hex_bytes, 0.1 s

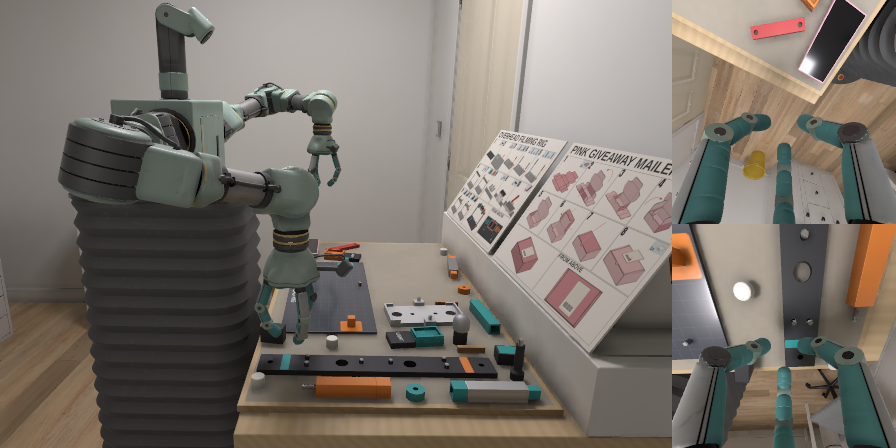R -71 385 747, 0 100 0, -54 0 -84, 36, tips 0 -26 147, 23 13 146, -22 13 146. L -42 253 1497, -1 100 0, -54 0 -84, 36, tips 0 26 146, 22 -13 146, -23 -13 146. Base. Camera 455, 0 25 97, 100 -1 0

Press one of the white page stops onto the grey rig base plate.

804805803800800800BE98008008008008008008008008008058057FE800800800BFF8008008008008008008008008007FF80F73C
